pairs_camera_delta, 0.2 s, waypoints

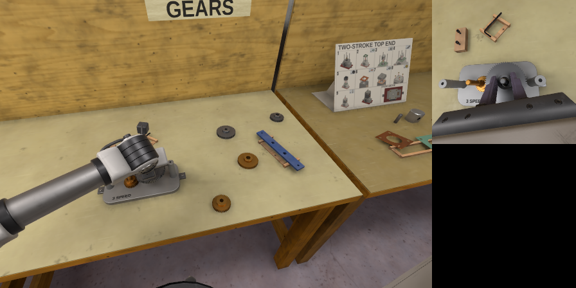R -208 68 624, -22 21 95, 93 -26 27, 28. Base. Camera 555, 0 -73 -68

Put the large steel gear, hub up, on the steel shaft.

position x=+0 y=+13 z=+11 grip=-28 | base forward=+0 left=+0 turn_left=+0.0
